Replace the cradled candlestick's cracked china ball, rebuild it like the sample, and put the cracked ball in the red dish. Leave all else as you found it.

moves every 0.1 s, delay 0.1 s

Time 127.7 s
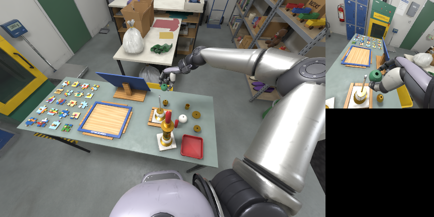C557 R502602348468586461423500564020t512516604i513560606m505537556r492535550e573543291 E495557

R527557520500521500500
R526564518500524499500t502507499
R525566517500525499500
R524567517500525499500
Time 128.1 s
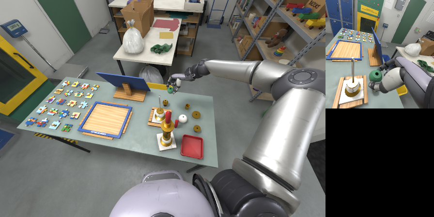C557 R511620355460586469439500579020t513516604i513560606m505537556r492535550e576551293 E495557

R524567517501525500500
R523568516501524500500
R521568514501522499500
R518568512500519499500
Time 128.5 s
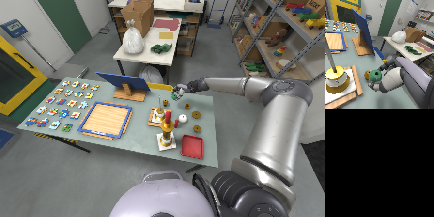C557 R518641361453586481462500592020t514516604i513560606m505537556r492535550e578564295 E495557

R512563508500513499500
R507555504501508500500
R503540501501504500500
R501526500
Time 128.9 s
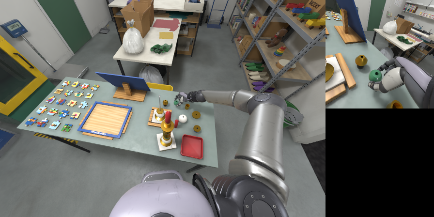C557 R522661364451586487475501597020t514516604i513560606m505537556r492535550e577578296 E495557

R500513499t499507499
hold
hold
hold
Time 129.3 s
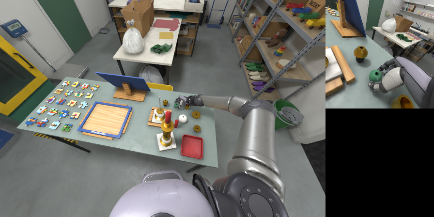C557 R522666364451586488476500597020t513516604i513560606m505537556r492535550e576581296 E495557

hold
R499499500500499500500t500503499i500497499
R499499500500498500500t500499500i500499500
R499499500500497500500t500499500i500502500
R499499499500497500500t500498500i500503500
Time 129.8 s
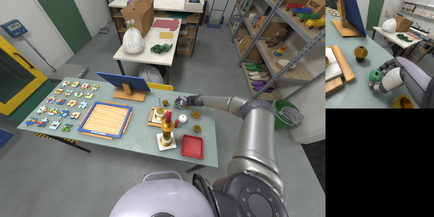C557 R522666364451586488475500597022t513515604i513560606m505537556r492535550e576582296 E495557

R499499499500497500500t500497500i500504500
R499498499500497500500t500492500i500509500m500500502r500500501
R500493500t500488500i500514500m500499504r500499503
R501485500500500500500t500491500m500500505r500499504
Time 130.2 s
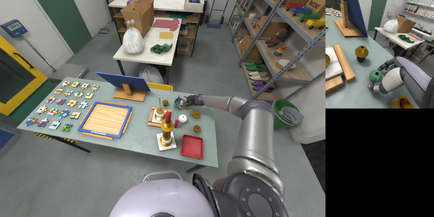C557 R522666364452586486472500596030t513510604i513567606m505537557r492535550e576582296 E495557

R502473499t500495500i500506499m500500504r500499504
R501464498m500500503r500500503
R495464494500496500500
R487470490500491500500
